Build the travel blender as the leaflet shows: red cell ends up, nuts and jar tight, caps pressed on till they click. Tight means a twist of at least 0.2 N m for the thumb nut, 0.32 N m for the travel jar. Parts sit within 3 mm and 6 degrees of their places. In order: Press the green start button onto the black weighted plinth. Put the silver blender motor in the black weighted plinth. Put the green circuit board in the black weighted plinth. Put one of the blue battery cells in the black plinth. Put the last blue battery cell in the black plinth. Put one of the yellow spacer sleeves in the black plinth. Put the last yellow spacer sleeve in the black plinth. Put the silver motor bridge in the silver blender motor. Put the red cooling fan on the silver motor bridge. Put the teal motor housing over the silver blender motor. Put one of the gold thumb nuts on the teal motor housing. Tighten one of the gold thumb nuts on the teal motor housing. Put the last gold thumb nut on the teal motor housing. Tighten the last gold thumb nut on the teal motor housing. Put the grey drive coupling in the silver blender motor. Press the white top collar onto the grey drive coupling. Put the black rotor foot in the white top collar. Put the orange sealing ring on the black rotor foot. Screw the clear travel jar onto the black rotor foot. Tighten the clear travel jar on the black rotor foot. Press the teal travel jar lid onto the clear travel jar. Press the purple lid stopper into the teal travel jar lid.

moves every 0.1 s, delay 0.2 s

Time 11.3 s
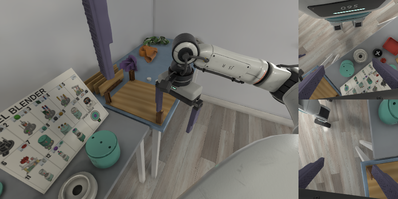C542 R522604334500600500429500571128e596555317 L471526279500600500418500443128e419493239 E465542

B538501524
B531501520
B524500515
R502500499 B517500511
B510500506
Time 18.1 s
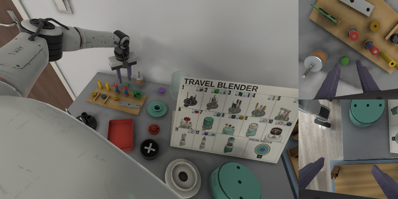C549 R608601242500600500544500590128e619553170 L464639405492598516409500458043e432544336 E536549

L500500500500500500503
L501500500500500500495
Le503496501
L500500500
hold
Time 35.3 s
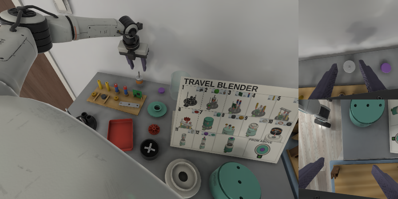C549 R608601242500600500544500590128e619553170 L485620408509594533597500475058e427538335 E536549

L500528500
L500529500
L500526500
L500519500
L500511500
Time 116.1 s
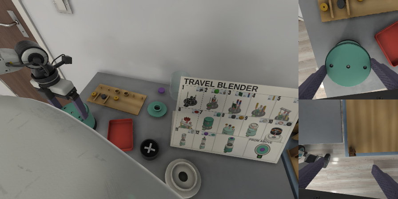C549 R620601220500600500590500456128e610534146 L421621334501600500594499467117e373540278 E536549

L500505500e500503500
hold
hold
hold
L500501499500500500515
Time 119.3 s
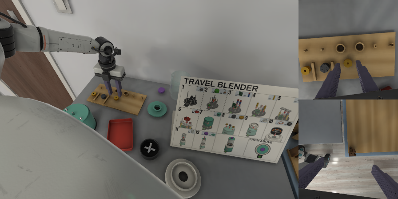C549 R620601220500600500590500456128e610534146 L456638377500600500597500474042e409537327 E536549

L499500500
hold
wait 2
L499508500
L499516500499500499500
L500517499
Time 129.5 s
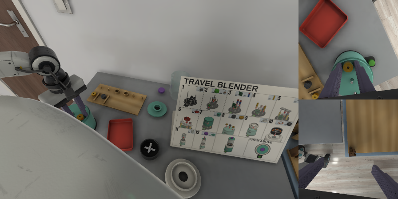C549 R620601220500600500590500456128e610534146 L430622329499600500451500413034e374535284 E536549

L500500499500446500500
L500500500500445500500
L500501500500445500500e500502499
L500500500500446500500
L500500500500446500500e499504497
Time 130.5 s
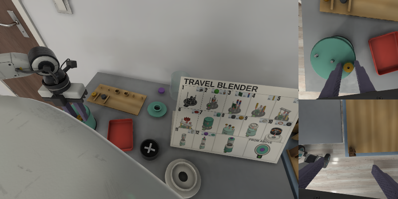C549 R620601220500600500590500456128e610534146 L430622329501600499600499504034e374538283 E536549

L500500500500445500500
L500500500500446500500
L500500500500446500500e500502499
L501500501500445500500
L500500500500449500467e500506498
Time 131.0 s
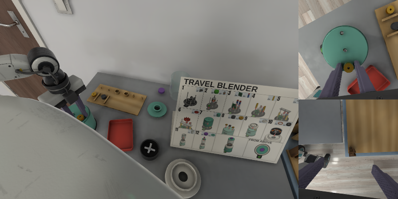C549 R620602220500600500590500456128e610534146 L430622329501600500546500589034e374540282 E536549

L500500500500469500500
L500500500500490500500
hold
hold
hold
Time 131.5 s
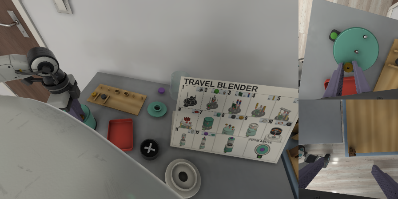C549 R620601220500600500590500456128e610534146 L431622329501600500488500599024e373542281 E536549

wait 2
L500500500500523500500
L500500500500547500500e500495502
L500500500500555500500
L500500500500555500500e500498501
L500500500500555500500
L500500500500555500500e500499501
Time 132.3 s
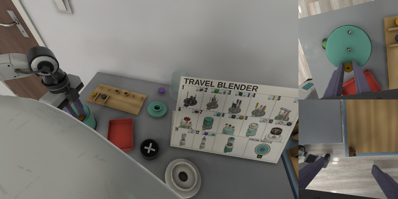C549 R620601220500600500590500456128e610534146 L431622329501600500543500590024e373540282 E536549

L500500500500555500500
L500500500500555500500
L500500500500555500500e500496502
L500500500500555500500
L500500500500555500500e499500499
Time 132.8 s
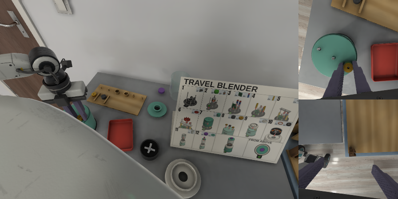C549 R620602220500600500590500456128e610534146 L431622329500600499600500506024e374539283 E536549

L499500500500555500500
L499500500500554500500
L499500500500554499500e500498499
L500500500500555499500
L499500500500555500500
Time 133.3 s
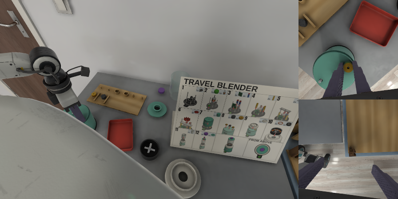C549 R620601220500600500590500456128e610534146 L430622329499600499554500416024e374537284 E536549

L499500500500555500500e500497499
L499500500500555500500
L499500500500555500500e499498500
L500500500500555500500
L499500500500555500500e499499499
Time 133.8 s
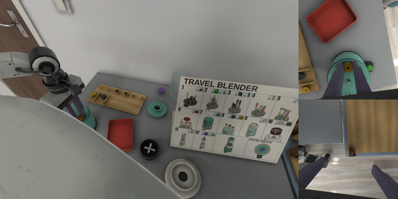C549 R620601220500600500590500456128e610534146 L430622329500600500452500412024e374535284 E536549

L499500500500555500500
L500500500500555500500e499499499
L500500500500555500500
L500500500500555500500
L500500500500551500500e499499499
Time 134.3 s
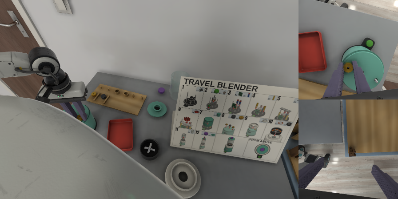C549 R620601220500600500590500456128e610534146 L431622329500600500400500499024e374534284 E536549

L500500500500531500500
L500500500500510500500
hold
hold
L500500500500500500515
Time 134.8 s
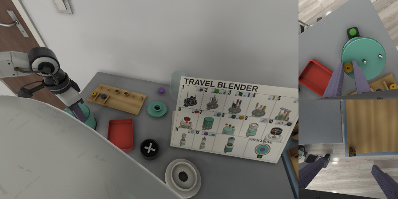C549 R620601220500600500590500456128e610534146 L431622329500600500423500564024e374534284 E536549

L500500500500500500510
hold
hold
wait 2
L500500500500488500500
L500500500500465500500
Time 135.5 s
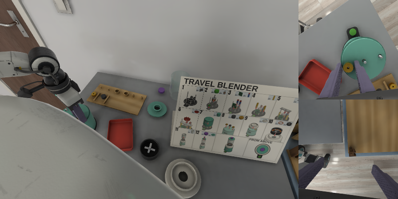C549 R620601220500600500590500456128e610534146 L431622329500600500423500564034e374534284 E536549

L500500500500450500500e499502500
L500500500500446500500
L500500501500445500500e499503500
L500501500500445500500
L500500500500446500500e499502499
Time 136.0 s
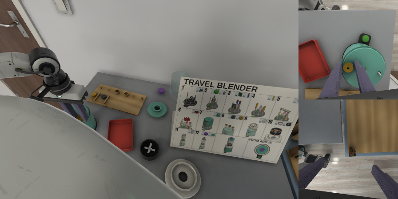C549 R620602220500600500590500456128e610534146 L431623329500600500400500502034e374534284 E536549

L500500500500446500500
L500500500500445500500e499503499
L500500500500445500500
Re500500500 L500500499500446500500e499504497
L500500499500446500500
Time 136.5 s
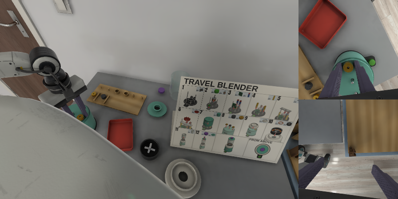C549 R620601220500600500590500456128e610534146 L430622329499600500449500414034e374535284 E536549

L500500500500445500500e499503497
L500500500500445500500
L500500500500446500500
L500500500500446500500e500504498
L500500501500445500500
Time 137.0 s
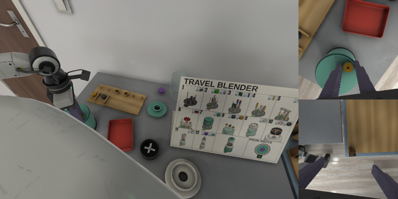C549 R620601220500600500590500456128e610534146 L431622329500600499550500413034e374537283 E536549

L500500500500445500500e500505498
L500500500500446501500
L500500500500446501500
L500500500500445500500e500504498
L500500500501445500500
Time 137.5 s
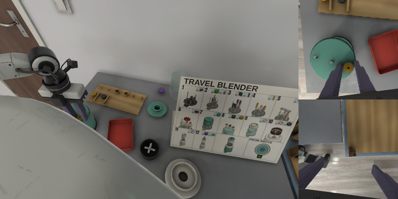C549 R620601220500600500590500456128e610534146 L431622329500600499600500501034e374539283 E536549

L500500500500446500500
L500500500500446500500e500503499
L500500501500445500500
L500500500500445500500e500506498
L500500499500458500467
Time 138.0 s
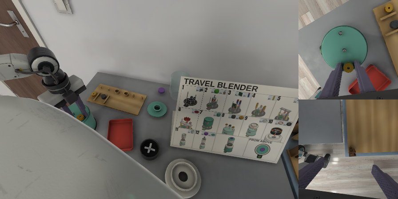C549 R620601220500600500590500456128e610534146 L430622329501600500548500587034e373540282 E536549

L501500500500481500500
L500500500
hold
hold
hold
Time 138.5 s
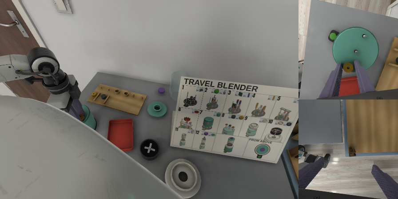C549 R620601220500600500590500456128e610534146 L431622329500600500491500600032e373542281 E536549

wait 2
L500500500500523500500
L500500500500547500500e501498502
L500500500500554500500
L500500500500554500500
L500500500500555500500e500497501
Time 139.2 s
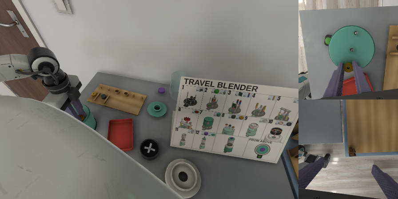C549 R620601220500600500590500456128e610534146 L431622329500600500527500596024e373541282 E536549

L500500500500555500500
L500500500500554500500e500498501
L500500500500554500500
L500500500500555500500e500498501
L500500500500555500500
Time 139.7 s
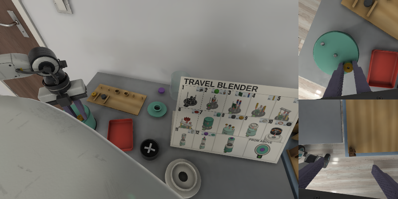C549 R620601220500600500590500456128e610534146 L431622329500600500597500525024e374539282 E536549

L499500500500555500500e501499501
L499500500500555500500
L499500500500554500500
L499500500500554500500e500498500
L499500500500555500500
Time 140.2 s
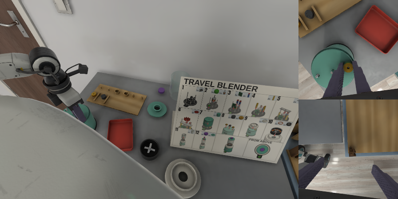C549 R620601220500600500590500456128e610534146 L431623329500600500569500427024e374537283 E536549

L499500500500555500500
L499500500500554500500e500498501
L499500500500554500500
L499500500500555500500e499499500
L499500500500555500500
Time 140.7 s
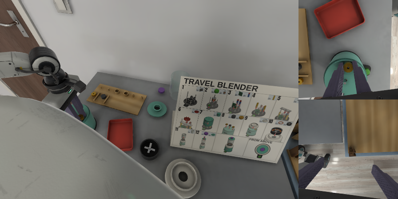C549 R620601220500600500590500456128e610534146 L431622329499600500471500404024e374535284 E536549

L499500500500554500500e499499500
L499500500500554500500
L500500500500555500500
L500500500500555500500e499498499
L500500500500555500500
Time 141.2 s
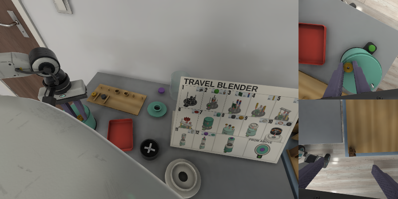C549 R620601220500600500590500456128e610534146 L431623329500600500402500478024e374535284 E536549

L500500500500551500500
L500500500500531500500
L500500500500510500500
hold
hold
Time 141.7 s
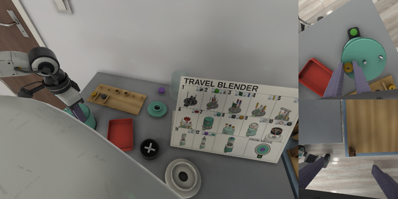C549 R620601220500600500590500456128e610534146 L431622329500600500422500563024e374532284 E536549

L500500500500500500515
L500500500500500500510
hold
hold
L500500500500487500500e499504499
L500500500500464500500
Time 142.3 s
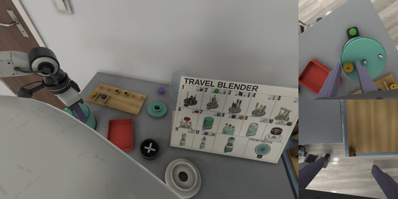C549 R620601220500600500590500456128e610534146 L431622329500600500423500564039e374532284 E536549

L500500500500449500500
L500500500500444500500e499503499
L500500500500443500500
L500500500500444500500e499504500
L500500500500444500500
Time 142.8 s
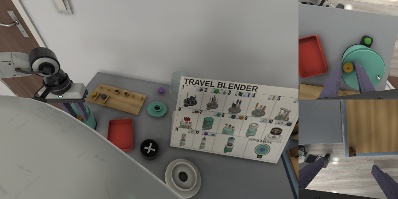C549 R620601220500600500590500456128e610534146 L430622329500600500401500489034e374534284 E536549

L500500500500444500500e499503500
L500500500500444500500
Re500499500 L500500500500443500500e499504498
L500500500500443500500
L500500500500444500500
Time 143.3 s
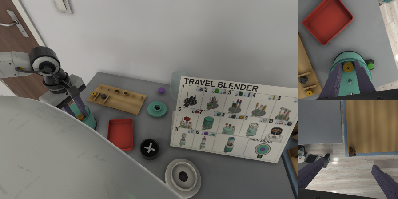C549 R620601220500600500590500456128e610534146 L430622329499600500464499407034e374535284 E536549

L500500500500444500500e499503497
L500500500501444500500
L500500500501444500500e500503498
L500500500500444500500
L500500500500444500500e500503499
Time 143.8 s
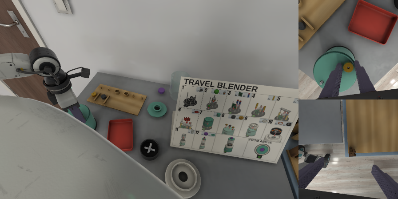C549 R620601220500600500590500456128e610534146 L430623329500600500566500425034e374537283 E536549

L500500500500444500500
L500500500500456500467e500503499
L500500500500479500500
hold
hold
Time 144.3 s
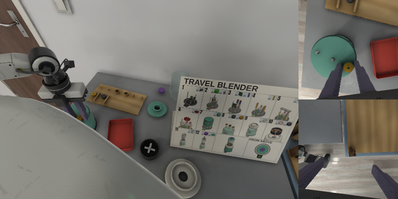C549 R620601220500600500590500456128e610534146 L430622329500600499600500508034e374538283 E536549

hold
hold
L500500500500512500500
L500500500500533500500e500500500
L500500500500547500500
L500500500500550500500
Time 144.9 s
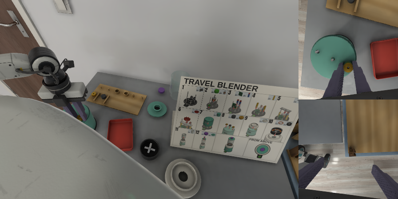C549 R620601220500600500590500456128e610534146 L431622329500600500600500502024e374538283 E536549

L500500500500550500500e500497501
L500500500500551500500
L500500500500551500500e500499500
L500500500500550500500
L500500500500550500500
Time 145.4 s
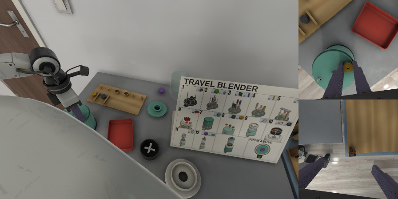C549 R620601220500600500590500456128e610534146 L431623329500600500560500420024e374537284 E536549

L500500500500551500500e500500499
L500500500500551500500
L500500500500551500500
L500501500500546500500
L500502500500538500500e499500501
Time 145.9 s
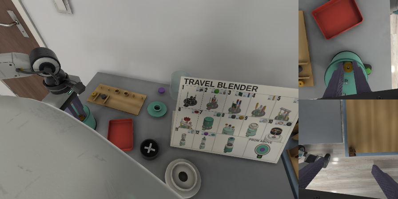C549 R620601220500600500590500456128e610534146 L431623329499600500467500406024e374536284 E536549

L500502500500533500500
L500503500500531500500
L500502500500531500500
L500502500500532500500e500502501
L500502500500524500500
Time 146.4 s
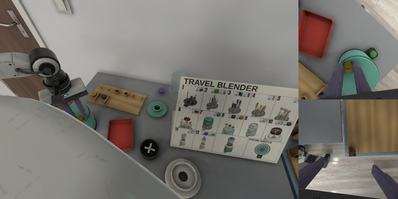C549 R620601220500600500590500456128e610534146 L431623329500600501413500450025e374535284 E536549

L499502500500512500500
hold
hold
L500502501500509500500
L500502501500519500500
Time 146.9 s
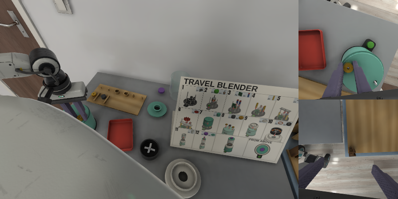C549 R620601220500600500590500456128e610534146 L430623329500600500402500483025e374535284 E536549

L500502500500523500500
L500502500500521500500
L499502500500513500500
hold
hold
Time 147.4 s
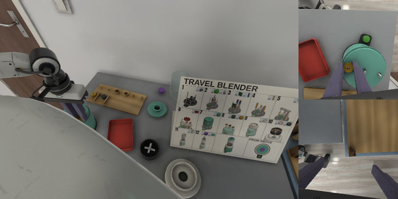C549 R620601220500600500590500456128e610534146 L431623329500600500401500514024e374534284 E536549

L500502500500510500500
L500502500500519500500e499502499
L500502500500523500500
L499502500500523500500
L500502500500515500500
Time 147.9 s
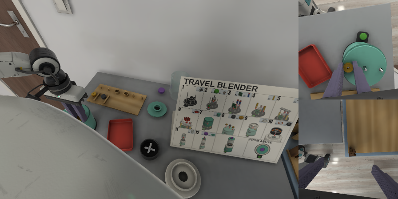C549 R620601220500600500590500456128e610534146 L431623329500600500405500530024e374534284 E536549

hold
L500502501
hold
hold
L500501501
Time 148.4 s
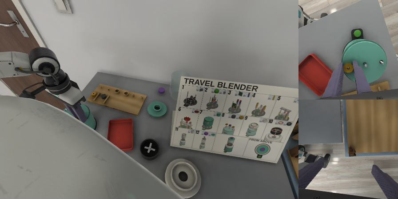C549 R620601220500600500590500456128e610534146 L430623329500600500413500550025e374533284 E536549

L500500501500500500515
L500500501500500500508
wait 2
L500500500500496500500
L500500500500478500500
L500500500500459500500e498503498
L500500500500451500500
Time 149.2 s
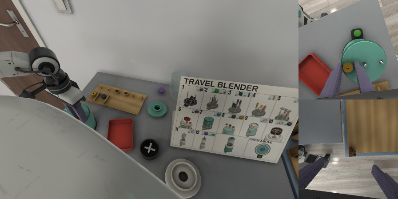C549 R620601220500600500590500456128e610534146 L430622329500600500412500548033e374533284 E536549

L500500499500450500500
L500500500500449500500e499503500
L500500500500449500500
L500500500500450500500
L500500500500453500467e499503500
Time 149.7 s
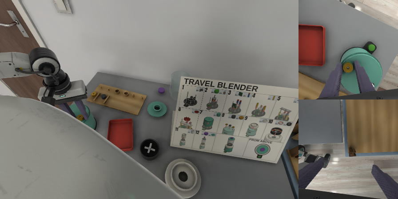C549 R620601220500600500590500456128e610534146 L430623329500600500408500461033e374535284 E536549

L500500500500471500500
L500500500500490500500
hold
hold
hold
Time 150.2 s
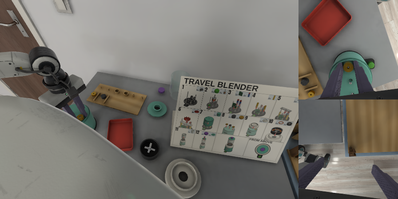C549 R620601220500600500590500456128e610534146 L430622329499600500451500413025e374535284 E536549

L500500500500502500500
L500501500500510500500
L500502500500520500500
L500502500500523500500
L500502500500522500500
L500502500500514500500
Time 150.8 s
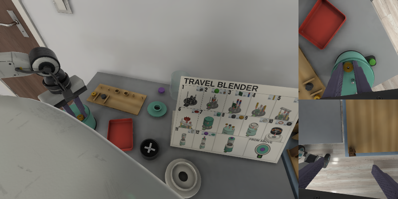C549 R620601220500600500590500456128e610534146 L430622329499600500435500424026e374535284 E536549

L500502500
hold
hold
L500502500500510500500e500502501
L500502500500519500500
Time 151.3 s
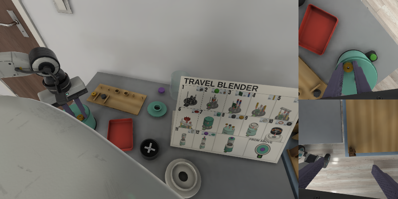C549 R620601220500600500590500456128e610534146 L430622329500600500424500435025e374534284 E536549

L500502500500522500500
L500502500500521500500
L499502500500514500500
hold
L499502501500503500500
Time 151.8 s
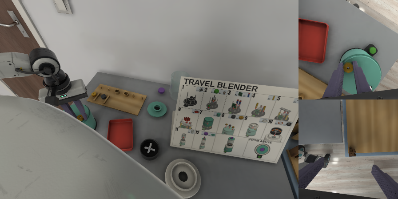C549 R620601220500600500590500456128e610534146 L431623329500600500407500462024e374534284 E536549

hold
hold
L499501501
L499500501500501500514e499504499
L499500501500501500510
hold
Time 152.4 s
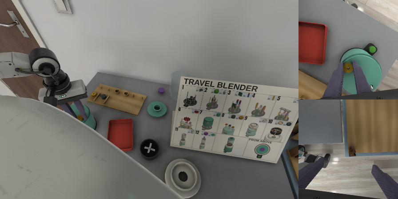C549 R620601220500600500590500456128e610534146 L431623329500600500407500464024e374534284 E536549

hold
hold
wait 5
L501500500
hold
hold
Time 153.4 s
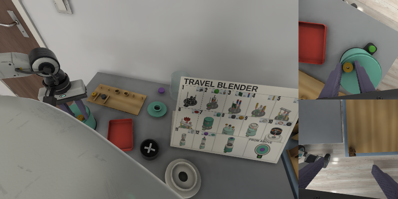C549 R620601220500600500590500456128e610534146 L430623329500600500406500465034e374535284 E536549

hold
L500491500
L500481500
L500474502500495500500
L499472506500487501500
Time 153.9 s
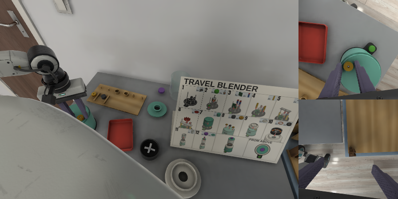C549 R620601220500600500590500456128e610534146 L431620329500600500406500465034e374535283 E536549

L498482512500476501500
L498494517500466500504e503503511
L497501520500460500500e504503513
L497504521500456500500e505502513
L497504521500455500500e505501513
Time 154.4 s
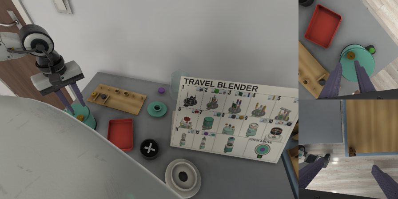C549 R620601220500600500590500456128e610534146 L430610335499600500430500429034e374535284 E536549

L497503522500455500500e505500513
L497504522500455500500e507500513
L497505521501456500500e507500513
L497505522501456500500e507500512
L497506522501455500500e508500513
